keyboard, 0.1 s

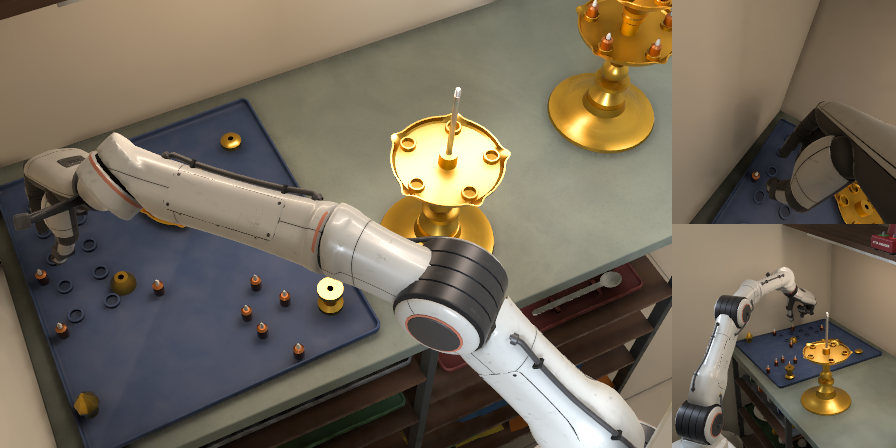R -414 1089 734, -27 96 -12, -53 -4 85, 22, tips 22 36 177, 22 97 178, 9 62 105, -14 57 94, -30 56 85. Base. Camera 1182, 0 82 57, 100 1 0

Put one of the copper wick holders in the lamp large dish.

> a2 f5 s2 x1
